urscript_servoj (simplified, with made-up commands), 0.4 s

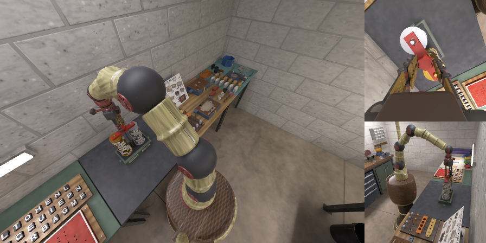R joints -3 12 25 84 0 58 124, 625 36 321, 1 0 -100, -86 52 0, 42. Torso joints 276. Base. Camera 27 135 961, 40 -48 -79, -77 -64 0
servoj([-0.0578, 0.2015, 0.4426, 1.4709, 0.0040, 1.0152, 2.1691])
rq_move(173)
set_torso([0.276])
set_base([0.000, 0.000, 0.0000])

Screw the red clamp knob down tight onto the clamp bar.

servoj([-0.0611, 0.2096, 0.4394, 1.4647, 0.0007, 1.0304, 2.9059])
rq_move(198)
